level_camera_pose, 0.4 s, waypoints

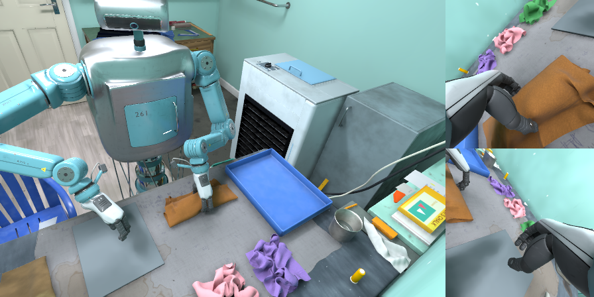R -251 701 429, 7 100 -5, 84 -9 -54, 30, tips 15 24 124, 21 69 125, 4 69 125. L -14 788 620, -7 99 12, -53 -14 84, 65, tips 15 0 124, 22 -80 125, 4 -80 126. Base. Camera 814, 6 64 77, 100 -9 0
R437675357507600495584491446030t500500500i500500500m500500500 L496697405493599512447486584065t500500500i500500500m500500500 B500500500

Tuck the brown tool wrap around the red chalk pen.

L496697406494599509447489584079t500501500i499485500m500485500
